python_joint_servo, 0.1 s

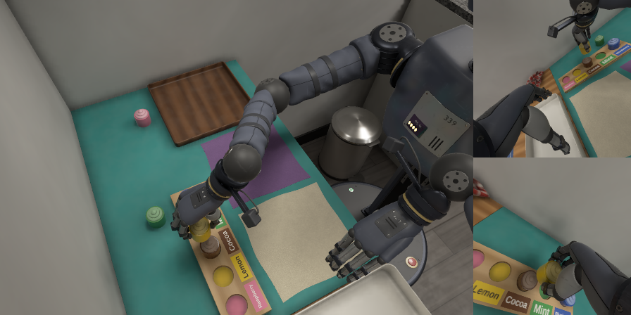R joints 75 13 -57 71 34 -89 52, 698 -72 124, 0 0 -100, 99 -15 0, 42, tips 14 18 124, 21 75 125, 4 75 125, -13 69 122, -27 71 109. L joints 99 47 -74 129 72 -97 78, 456 142 219, 0 0 -100, -100 0 0, 96, tips 15 12 123, 21 -106 124, 4 -106 125, -13 -107 122, -28 -104 102. Torso joints 592. Base. Camera 768 231 837, -27 -50 -82, -88 47 0
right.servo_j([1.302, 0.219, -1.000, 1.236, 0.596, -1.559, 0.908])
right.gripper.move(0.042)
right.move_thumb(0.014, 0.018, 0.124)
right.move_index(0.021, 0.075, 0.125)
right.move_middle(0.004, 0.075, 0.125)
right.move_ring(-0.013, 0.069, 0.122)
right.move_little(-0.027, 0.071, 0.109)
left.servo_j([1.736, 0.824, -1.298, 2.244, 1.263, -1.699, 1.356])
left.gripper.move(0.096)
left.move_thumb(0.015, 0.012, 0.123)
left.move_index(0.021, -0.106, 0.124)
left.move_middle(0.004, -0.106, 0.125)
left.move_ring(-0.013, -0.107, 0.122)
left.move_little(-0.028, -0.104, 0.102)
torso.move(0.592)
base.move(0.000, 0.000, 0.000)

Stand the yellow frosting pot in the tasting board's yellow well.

right.servo_j([1.328, 0.117, -1.038, 1.170, 0.603, -1.530, 0.905])
right.gripper.move(0.028)
right.move_thumb(0.015, 0.029, 0.123)
right.move_index(0.021, 0.067, 0.124)
right.move_middle(0.004, 0.071, 0.124)
left.servo_j([1.737, 0.824, -1.296, 2.243, 1.265, -1.700, 1.355])
torso.move(0.591)
